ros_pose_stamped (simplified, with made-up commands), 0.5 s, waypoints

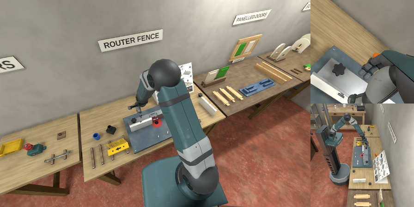R 533 188 170, -30 1 -95, 94 18 -30, 47, tips 15 16 124, 21 78 125, 4 78 125. Base. Camera 15 160 925, 62 -11 -78, -17 -99 0
pose: {position: {x: 0.5328, y: 0.1884, z: 0.1704}, orientation: {x: -0.634, y: -0.758, z: 0.096, w: 0.121}}
gripper: {position: 0.0470}
thumb: {thumb_x: 0.0146, thumb_y: 0.0161, thumb_z: 0.1244}
index: {index_x: 0.0211, index_y: 0.0780, index_z: 0.1252}
middle: {middle_x: 0.0041, middle_y: 0.0782, middle_z: 0.1254}
base: {forward: 0.0000, left: 0.0000, turn_left: 0.000}

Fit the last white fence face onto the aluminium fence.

pose: {position: {x: 0.5426, y: 0.1861, z: 0.1776}, orientation: {x: -0.657, y: -0.731, z: 0.110, w: 0.148}}
gripper: {position: 0.0481}
thumb: {thumb_x: 0.0147, thumb_y: 0.0158, thumb_z: 0.1244}
index: {index_x: 0.0211, index_y: 0.0784, index_z: 0.1251}
middle: {middle_x: 0.0041, middle_y: 0.0785, middle_z: 0.1254}
base: {forward: -0.0001, left: 0.0000, turn_left: -0.001}
